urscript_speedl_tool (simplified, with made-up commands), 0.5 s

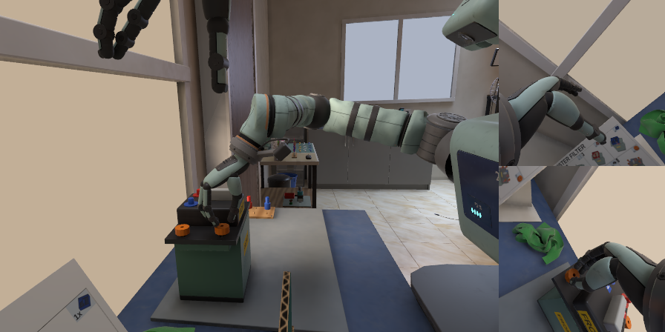R -56 210 517, 2 100 0, -97 2 -22, 15, tips 12 25 105, 20 53 105, 5 53 106. L -71 -32 276, -34 94 5, 93 34 -14, 81, tips 13 10 103, 18 -89 104, 3 -90 105. Base. Camera 413, -1 22 98, 100 4 0

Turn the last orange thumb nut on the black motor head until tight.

right: speedl(in_tool([-0.001, 0.001, 0.013, 0.00, -0.01, -1.72]), a=5)
right: rq_move(211)
right: set_thumb([0.000, 0.003, 0.001])
right: set_index([0.000, 0.000, 0.000])
right: set_middle([0.000, 0.000, 0.000])
left: speedl(in_tool([-0.001, 0.000, 0.001, 0.00, 0.00, 0.00]), a=5)
left: rq_move(0)
left: set_thumb([0.000, 0.000, 0.000])
left: set_index([0.000, 0.000, 0.000])
left: set_middle([0.000, 0.000, 0.000])
set_base([0.000, 0.000, 0.000])
